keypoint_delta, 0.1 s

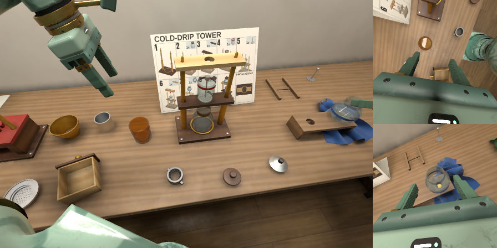R 566 355 366, 8 62 78, 100 0 -10, 84. L -180 237 323, 24 97 3, 16 -1 -99, 68. Base. Camera 1329, 0 78 63, 100 0 0

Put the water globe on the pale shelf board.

R503512514503498502503498499 L500500500 B500500500
